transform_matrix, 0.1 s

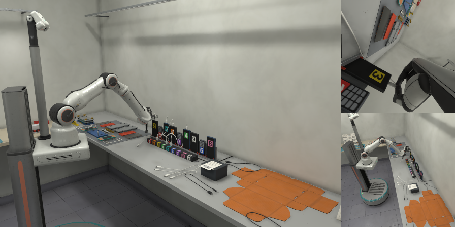R 760 492 971, 87 48 -14, -48 88 2, 0, tips 23 57 155, 27 75 157, 9 64 89, -15 61 80, -31 59 72. Base. Camera 106 -1652 1538, 34 91 -24, 94 -35 -1
matrix: -0.133 -0.480 0.867 0.760 -0.054 0.877 0.478 0.492 -0.990 0.016 -0.142 0.971; gripper: 0.000; thumb: 0.023 0.057 0.155; index: 0.027 0.075 0.157; middle: 0.009 0.064 0.089; ring: -0.015 0.061 0.080; little: -0.031 0.059 0.072
base: 0.000 0.000 0.000

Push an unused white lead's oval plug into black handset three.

matrix: -0.142 -0.483 0.864 0.759 -0.059 0.876 0.480 0.490 -0.988 0.017 -0.153 0.955; thumb: 0.026 0.066 0.150; index: 0.028 0.066 0.152; middle: 0.009 0.063 0.089; ring: -0.014 0.061 0.079
